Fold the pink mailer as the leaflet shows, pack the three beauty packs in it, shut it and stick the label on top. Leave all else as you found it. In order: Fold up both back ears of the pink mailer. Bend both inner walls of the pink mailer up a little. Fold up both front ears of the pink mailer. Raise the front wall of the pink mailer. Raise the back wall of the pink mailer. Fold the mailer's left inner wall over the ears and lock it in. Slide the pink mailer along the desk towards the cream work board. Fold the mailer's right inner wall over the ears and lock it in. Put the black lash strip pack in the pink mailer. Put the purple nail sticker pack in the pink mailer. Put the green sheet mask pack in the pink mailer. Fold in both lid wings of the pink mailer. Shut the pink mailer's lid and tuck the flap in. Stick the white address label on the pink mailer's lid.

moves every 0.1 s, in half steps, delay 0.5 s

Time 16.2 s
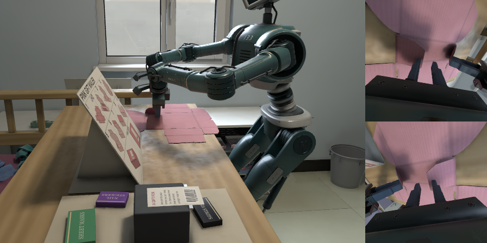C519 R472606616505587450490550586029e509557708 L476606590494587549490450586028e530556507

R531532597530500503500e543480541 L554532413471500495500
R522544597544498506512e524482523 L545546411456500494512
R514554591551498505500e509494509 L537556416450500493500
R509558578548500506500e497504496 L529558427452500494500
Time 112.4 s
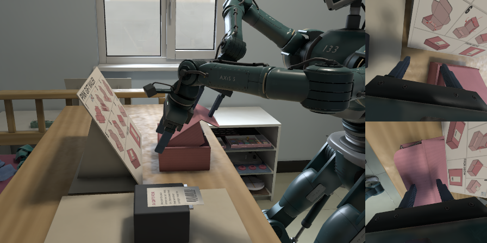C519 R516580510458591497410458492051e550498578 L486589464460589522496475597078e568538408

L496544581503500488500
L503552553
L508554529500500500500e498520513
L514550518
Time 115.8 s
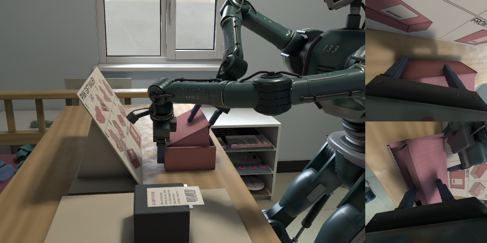C519 R513592509450586496414450493052e547502574 L485609497496594533491466594090e552549442

R508526502501500485500
R504522500503500486500
R502520501501500489500
R502518501501500494500e498506495
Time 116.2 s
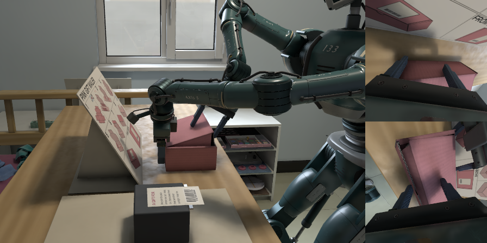C519 R518597510454589496412454492070e546505573 L485609497497594533492467594090e552549442

R502516501
hold
R500512500
hold
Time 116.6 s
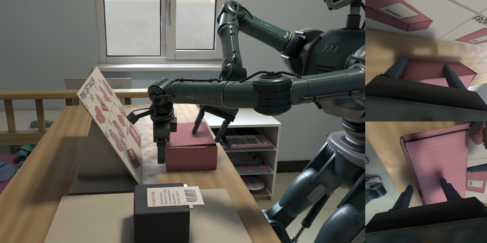C519 R520602510463593497407463492070e544508574 L485609497497594533492467594090e552549442

hold
R505470507 L497456492501500498490
R509426513501500494493 L495410482500502500476
R503402521501500494500 L501394470497506505500
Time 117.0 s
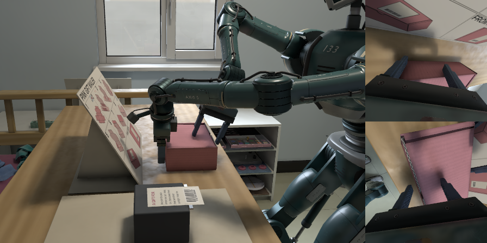C519 R520603510464593497407464492070e544509573 L485609497496594533492467594090e552549442

R493410532502500492476e527464555 L511406459493514510476e512446452
R472442553502500483500e518488564 L522438433488528521500e527454422
R453468569502500477467 L534466412482542532485
R445484578502500472500 L541482402478546536500
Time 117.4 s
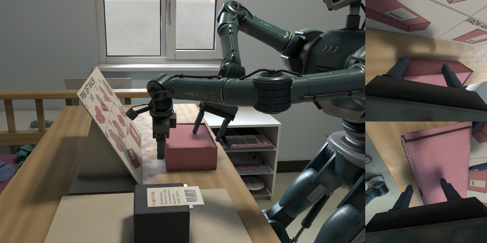C519 R520599511465594497407465492070e545507574 L485603495497594533492466594080e552548442

R444486579502500472463 L543488398474548536500
R444488579504500473500 L544494401471548533500
R449488573503500475500e495522515 L544496401469550532500e574490416
R469492545502498483500 L544498399467548531500e579492425
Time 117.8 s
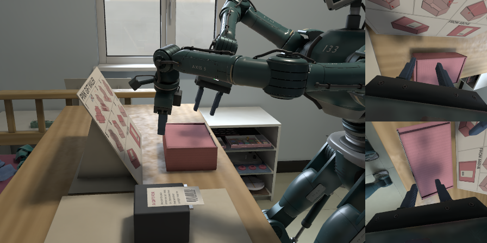C519 R517582520474597498404474492041e550501587 L488586483490595528511473596047e555536430

R490498515 L544498399466546528500e585498430
L544498399463546526500
L542500400459546525500
L542504400457544524500
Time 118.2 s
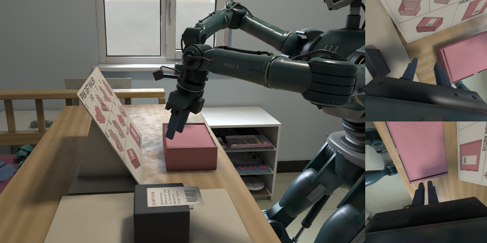C519 R505579538495600500400495492005e550508598 L497583461471595516549500587043e569534407

R498500499 L543504398456544523500
L544508399455542520500
L540508408457538519500
L524506445472524511500
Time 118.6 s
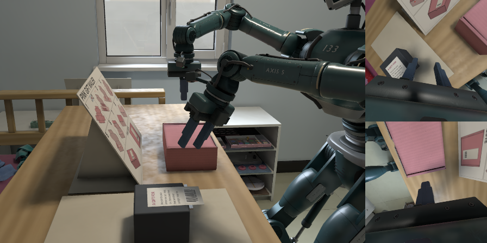C519 R502579542501600500400501491000e549509599 L507582439454589504572534560043e588534391

L509502482
hold
L498500499500498500500
hold
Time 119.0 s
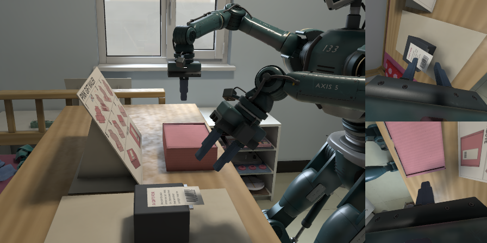C519 R502579542500600500400500491000e549509599 L515583419441581495578558524043e610537382

hold
L483528498
L467554495503500499500
L465554494
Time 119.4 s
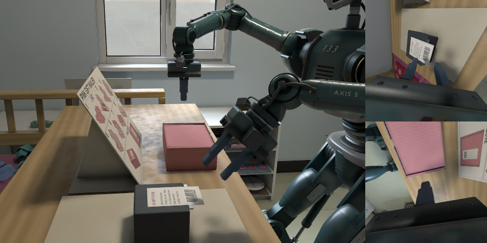C519 R502579542500600500400500491000e549509599 L518584412436577492576564508043e618539380

L470540494
L473532496e471500504
L474528499500500500497
L480514499
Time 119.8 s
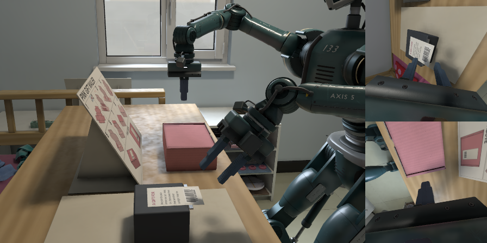C519 R502579542500600500400500491000e549509599 L516588412436577492576564509043e617539380

L490500497500498500493
L496490498
L502486501500500500492
L502486501
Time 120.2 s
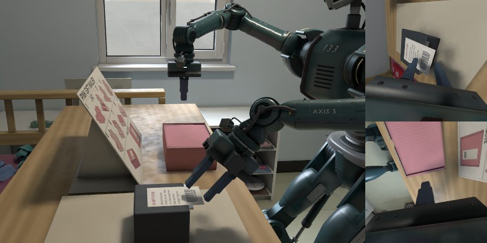C519 R502578542500600500400500491000e549509599 L509597411437577492576564509043e610540382

L498486499501500503489
L500488500
L500490500500500500484
L500494500
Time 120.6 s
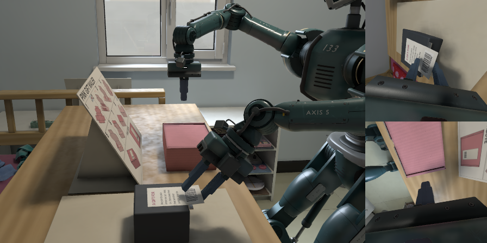C519 R502579542500600500400500491000e549509599 L507597410437577492576564510029e607540382

L500498500
hold
L502498501
L502490501
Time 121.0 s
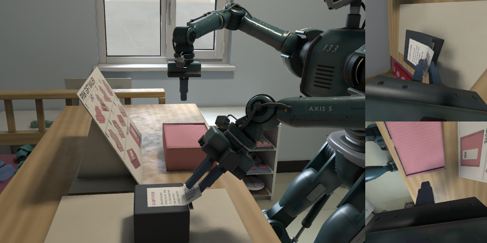C519 R502579542500600500400500491000e549509599 L507594411436576492576565510010e608540382

L502480501
L504470500
L503456499
L500444500
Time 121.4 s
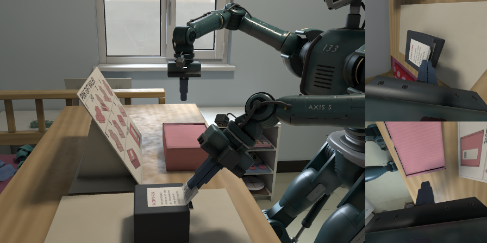C519 R502579542500600500400500491000e549509599 L507593410436576492576565510000e608540382

L500436500
L500432500
L500436500
L498460499
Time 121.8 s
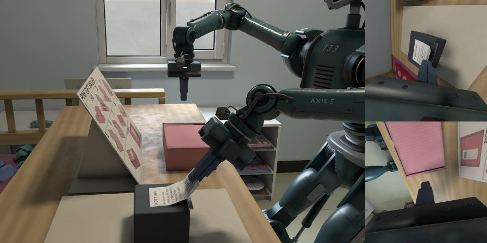C519 R502579542500600500400500491000e549509599 L507589411436577492576564510000e609539382

hold
hold
hold
hold
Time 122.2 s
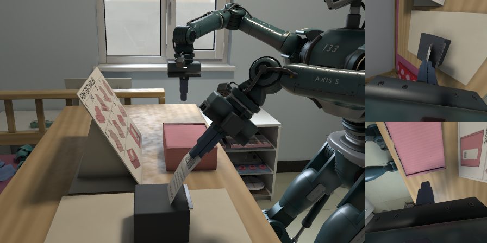C519 R502579542500600500400500491000e549509599 L507576411436577492576564510000e609536382

hold
hold
hold
hold
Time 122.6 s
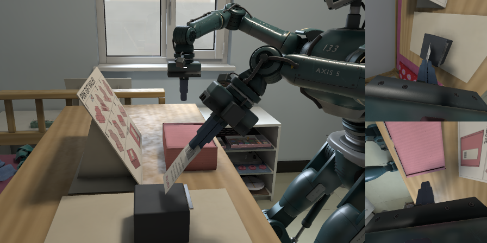C519 R502579542500600500400500491000e549509599 L507571410436577492576564510000e609535382

L501494547498500504500e484488506
L504486593499502506500
L506482612498502508500
L506486612499502506500
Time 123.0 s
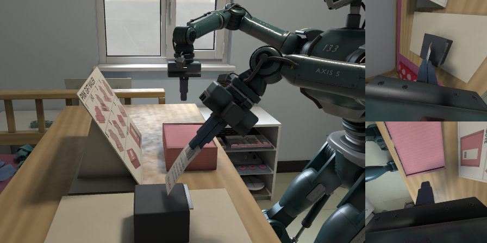C519 R502579542500600500400500491000e549509599 L507571410436577492576564510000e609535382

L504490611501502507500
L504490611500500509500e433478532
L505494609498500508500
L503496608499502506500
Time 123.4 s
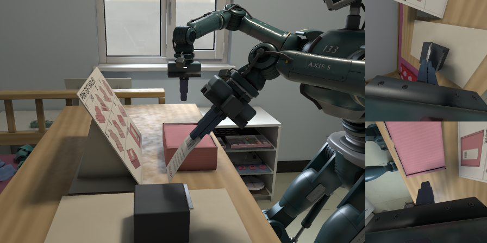C519 R502579542500600500400500491000e549510599 L508570420434575492574566509000e606533383

L504500611501502507500
L504500611500502509500
L505500609498502508500e424482579
L505502609499502506500
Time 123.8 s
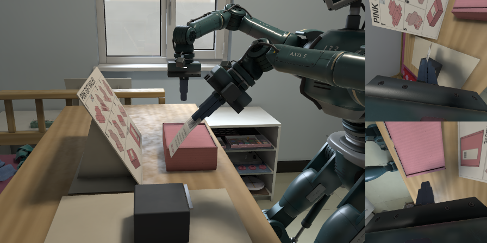C519 R502579542500600500400500491000e549510599 L509567445430571492570571508000e592530389

L505506609499502506500
L505514609501502507500
L504524606501502507500
L506530603498502508500
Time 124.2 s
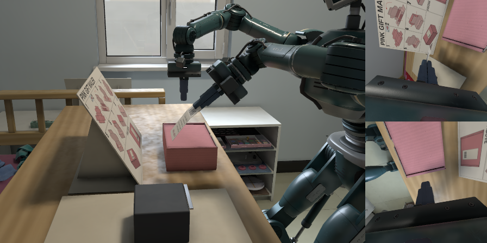C519 R502579542500600500400500491000e549510599 L510566472425566493566575507000e575527402

L506538598498500508500e463516604
L507548590499500506500
L509558560
R499502493 L510564529501502503500
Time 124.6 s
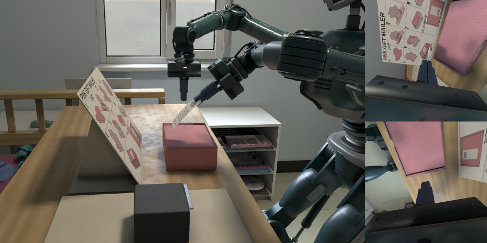C519 R502579542500600500400500491000e549510599 L511568496422562493562578506000e560526423

R489514459 L514564509
R479528423 L517562502
R477538406e468522411 L513556500
R477540411e475524410 L506544501
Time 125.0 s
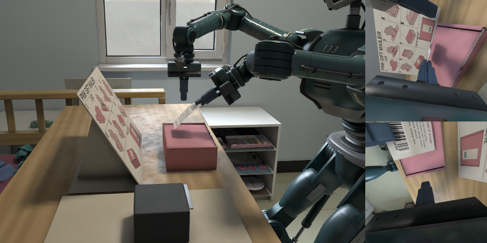C519 R502579542500600500400500491000e549509599 L513578516419558492558582505000e552530445

R481546429 L502522501
R487554449 L500506500
R493556472 L500500500
R497552492
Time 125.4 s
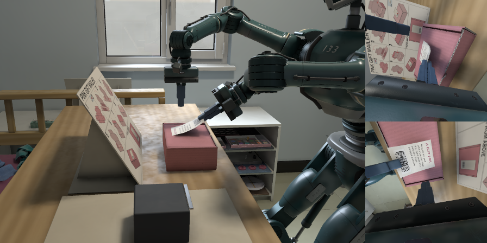C519 R500582533500600500400500491000e545512591 L515590518418557493557582505000e551539451

R497540501
R500528500
R500518500
hold
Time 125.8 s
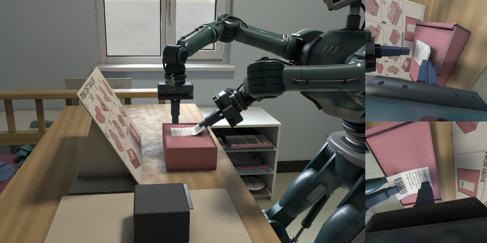C519 R495594517501600500400501491000e540519575 L516596518418557493557582505000e550542452

hold
L496496500501500498516
L492490498
L492492498
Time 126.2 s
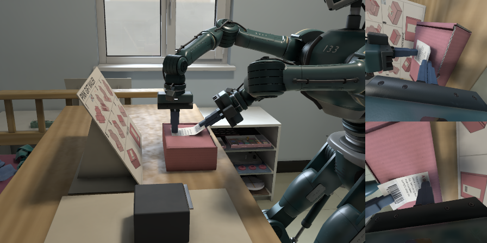C519 R495599516500600500400500491000e539523573 L516596518418557493556582505000e550542452

L498496499e499490502
L511492501
L521482502500500500503
L532468502
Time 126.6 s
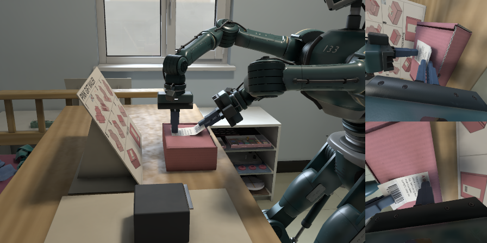C519 R495599516500600500400500491000e539523573 L516595518418557493557582505004e550542451

R502514501500500500510 L530460492499500497503
R506496501501500498506 L517468460499500488500
R514478503501500498516e505478504 L504478424501500480500
R534474503 L494484406503500475500
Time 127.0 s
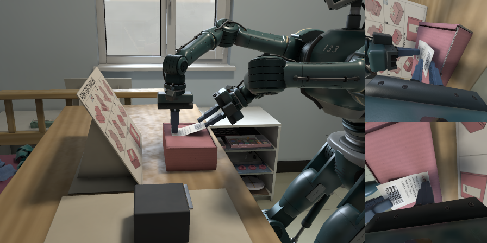C519 R495599516500600500400500491000e539523573 L517593518418557493557582505019e550540451

R557482506500500500526 L495488404503500475504e538478390
R559498506500500500500 L495490404503500475500
R548510506 L495492404501500474500
R528520502 L494492403501498476500
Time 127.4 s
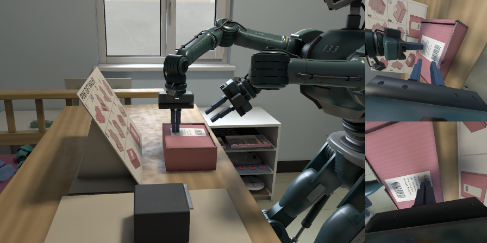C519 R496599516500600500400500491002e539523574 L522586513422562493561579505022e551536447

R510528503 L494492403501498476504
R502532501e496510494 L494490403503500475500
R500528500 L495490409502500477500
R500528500 L496496445501500485500
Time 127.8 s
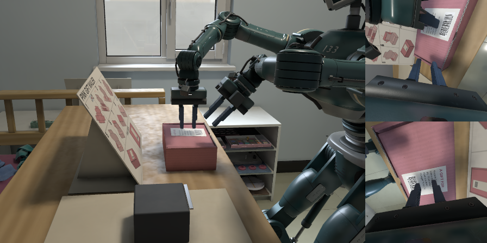C519 R506596517500600500400500491028e541517579 L521583494433574495574567506026e559532423

L495502482
hold
hold
hold
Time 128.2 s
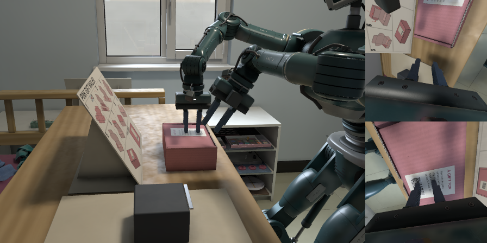C519 R509600518499600500400499492028e541517580 L520581470450587496586550508030e572531404

hold
L494504499
L492504498
hold
hold
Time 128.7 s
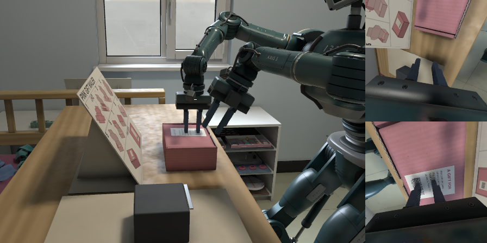C519 R509600518498600500400498492028e541517580 L520580466454589496588546508030e576531400

hold
R500488500
R501448503502500496503
R497414510e516458517
R500412527501498498510e520456528
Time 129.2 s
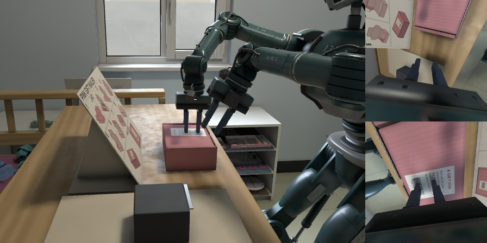C519 R509600518498600500400498492028e541517580 L520580466454589496588546508030e576531400

R494434553e521470548
R492458576500500500511e524482565
R491468587e526488570
R492470590500500500510e529492569
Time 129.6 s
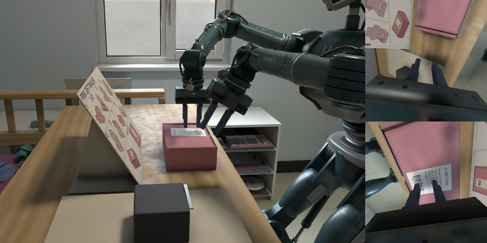C519 R509593518499600500400499492031e542515581 L519581466454589496589546508030e576531400

R490474589e528496565
R492476581e527500558
R495484551e518500536
hold
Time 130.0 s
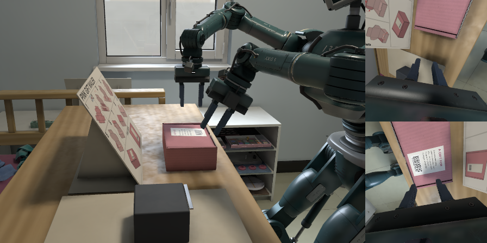C519 R508579531500600500400500491051e547508591 L519581466454589496588546508030e576531400

hold
hold
hold
hold
